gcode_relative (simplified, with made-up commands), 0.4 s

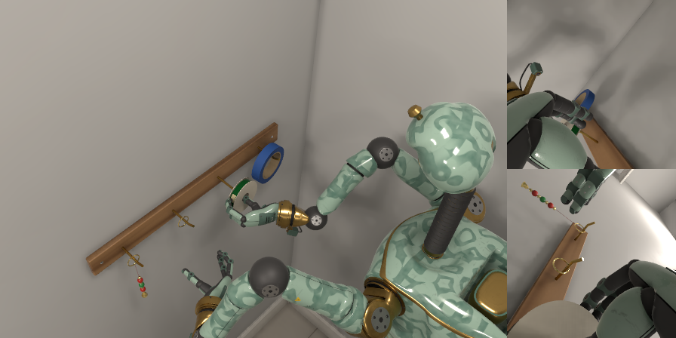R 477 173 1202, 100 5 -7, -3 97 24, 27, tips 14 3 104, 17 43 103, 2 42 101. L 434 304 1132, 98 -19 -4, 20 97 17, 79, tips 12 7 104, 18 -86 105, 3 -86 106. Camera -82 675 2167, 46 -48 -75, -72 -70 0

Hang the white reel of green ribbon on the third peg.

T1 G91 G1 X28.9 Y1.8 Z-4.9 A0.0 B0.0 C0.0 S12.6
T2 G91 G1 X0.0 Y0.0 Z0.0 A0.0 B0.0 C0.0 S80.0
